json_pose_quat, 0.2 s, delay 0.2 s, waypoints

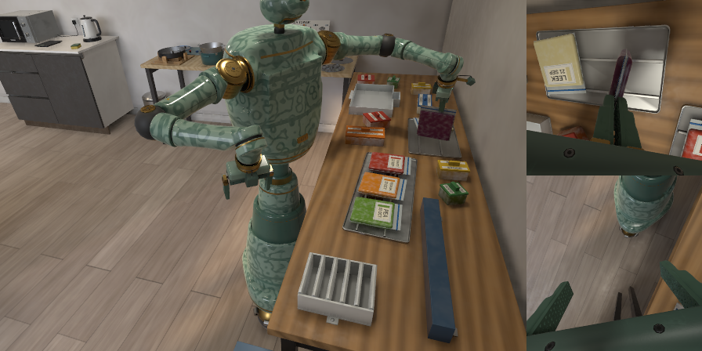R 294 -397 1094, -31 15 -94, 42 91 0, 110. L 405 582 1062, -8 29 -95, 27 -92 -30, 4. Base. Camera 972 -904 1702, -64 54 -55, 67 74 -6
{"right": {"position": [0.294, -0.397, 1.094], "rotation": [0.172, -0.213, -0.961, -0.037], "gripper": 0.110}, "left": {"position": [0.405, 0.582, 1.062], "rotation": [0.151, -0.978, -0.139, 0.017], "gripper": 0.004}, "base": [0.000, 0.000, 0.000]}

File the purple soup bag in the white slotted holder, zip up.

{"right": {"rotation": [0.169, -0.211, -0.962, -0.039]}, "left": {"position": [0.398, 0.610, 1.154], "rotation": [-0.002, -0.990, -0.141, -0.004], "gripper": 0.000}, "base": [0.000, 0.000, -0.001]}
